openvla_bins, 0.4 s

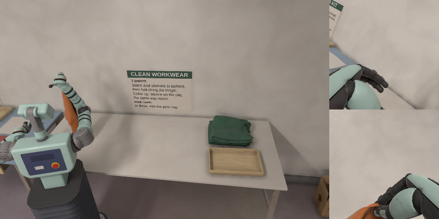R -758 -218 1916, -11 34 93, -25 -92 30, 0, tips 12 33 105, 18 41 105, 3 41 106. L -969 96 2013, 79 -14 60, 60 41 -69, 45, tips 13 -10 104, 18 -68 105, 4 -68 105. Base. Camera 1449, -6 -83 -55

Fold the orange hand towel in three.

128 129 129 127 141 108 0 128 128 128 128 128 128 128 128 128 128 127 128 130 136 129 142 128 128 128 128 128 128 128 128 128 128 128 128
